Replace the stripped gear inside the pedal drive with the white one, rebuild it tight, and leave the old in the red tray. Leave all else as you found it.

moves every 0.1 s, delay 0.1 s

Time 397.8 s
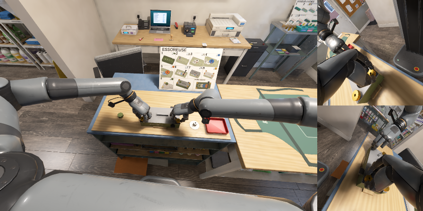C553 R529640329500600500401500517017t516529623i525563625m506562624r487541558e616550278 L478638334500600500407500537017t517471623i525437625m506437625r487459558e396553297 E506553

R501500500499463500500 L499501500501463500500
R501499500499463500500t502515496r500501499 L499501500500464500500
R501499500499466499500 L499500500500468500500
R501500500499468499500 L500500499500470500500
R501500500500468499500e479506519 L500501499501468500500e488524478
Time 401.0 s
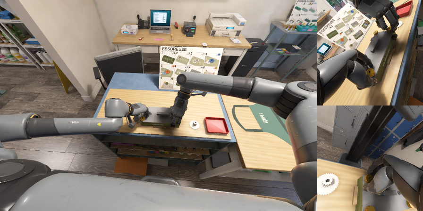C553 R529639330501600500445500417034t517522624i526572625m506571625r487540565e597557295 L477638333498600500429499430034t517478623i526428625m506428625r487460565e384562279 E506553

R500500498500533501500 L500498502500534499500
R499500498500532500500 L500499502500531499500
R499500499500531500500e518490484 L500500501500531500500r500500501
R500500499501533500500 L500499501500534500500
R501501499501537500500 L501499501499538500500
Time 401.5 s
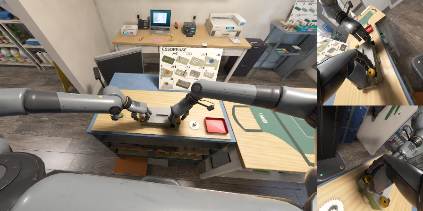C553 R529639329500600499405500469033t517522624i526571624m506571625r487540567e609554285 L477639334499600501401499488034t517478623i526428625m506428625r487460566e389548289 E506553

R500500499501537500500 L501498500499538500500
R499499500501533500500 L502498499499534500500
R498500499501530501500 L502499500499532500500
R498500498501530501500e513524478 L501499501499531500500e520507519
R499500498501532500500 L500499501500533500500
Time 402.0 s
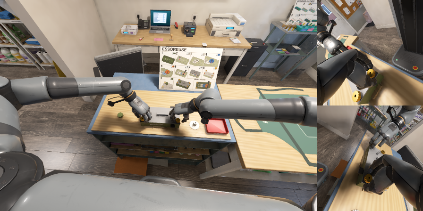C553 R529639329501600499406501533033t517522624i526571624m506571625r487540567e617550277 L478638334500600501415500552034t517478623i526428625m506428625r487460567e397554298 E506553

R501501499501538500500 L501499501500538501500
R500500500501544500500 L501500501500544501500e530507521
R500500500502548500500 L501500501500548501500
R499499501502550499500 L501500501500549501500e534504519
R499500501501551499500 L501500501500550501500
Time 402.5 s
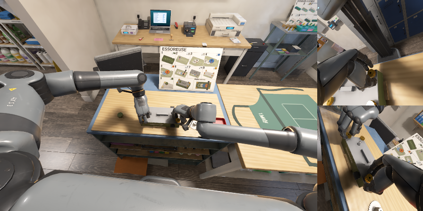C553 R528639328499600499454501589033t517522624i526571624m506571625r487540567e619571266 L478638334500600500475500597034t517478623i526428625m506428625r487460567e411557309 E506553

R499500501501549499500 L501500501500549501500e528498513
R499500501501541499500 L500500499500541501500
R499499501500530498500 L500499499501531501500
R500499501500516498500 L500500499501516500500
L500500499500505500500
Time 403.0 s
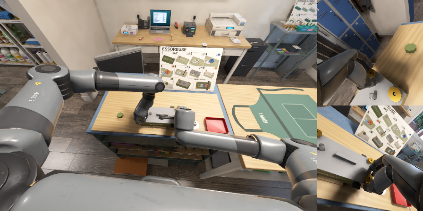C553 R528639329499600499533501594033t517522624i526571624m506571625r487540567e605590270 L478638334500600500553500585034t517478623i526428625m506428625r487460567e423557314 E506553

R500500499500501499500
hold
R500500500
Rt500505500i500498500m500496500 Lt500497500i500505500m500504500
Rt500506500i500496500m500495500 Lt500496500i499506500m500505500
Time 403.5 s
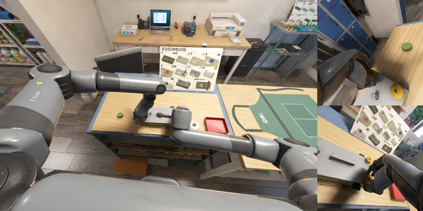C553 R528639329500600499537501593033t517522624i526571624m506571625r487540567e603592271 L478638334500600500556500583033t517478623i526428625m506428625r487460567e424557315 E506553

R500500501500499500500t500506500m500495500 L500500500500499500500t500496500i499506500m500505500
Rt500505500i500496500m500495500 Lt500496501i499506500m500506500
Rt500505500i500496500m500495500 Lt500497501i499506500m500506500
Rt500500499i500496500m500495500 L500500500500499500500t500496500i499507500m500506500
R500500500500499500500i500496500m500495500 Lt500499499i500502499m500503499
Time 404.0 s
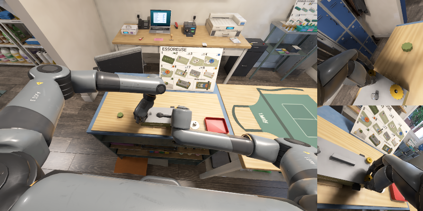C553 R528639329500600499537501593020t517528624i525565624m506564625r487540567e603591271 L478638334500600500556500583020t517473624i525437625m506436625r487460567e424557315 E506553

Ri500498500m500500499 L500500500t501492498i500504498m500503498r500500499
R500500500500496500500t500509498m500497498r500500499 L500500500500497500500t501486496i499506497m500505497r500500497
R500500499500487500500t501516497i500497499m500495498r500500497 L500500500500487500500t502482495i499509497m500507497
R500499499500476500500t501520495i500494498m500492497e520480494 L500499500500476500500r500500497
R500499499500465501500t501518495r500500497 L500499500500464500500r500500497
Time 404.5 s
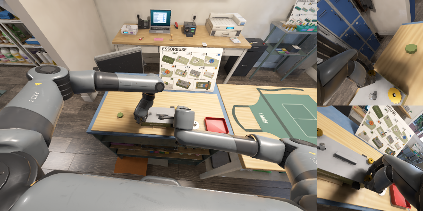C553 R528639329500600499522501597018t517529623i525564625m506563625r487540565e605590270 L478638334500600500543500590017t516471623i525438625m506437624r487460564e423558314 E506553

R500500499500456501500i499493498r500500497 L500499500500456500500r500500497e479499491
R500500499500452500500t501516496r500500497 L500499500500453500500r500500497
R500500499500452500500r500500497e520457498 L500499500500452500500e470496484
R501500499499452501500 L499500500500452499500t502485496r500500497
R501500499499453501500r500500497 L500499500501454499500
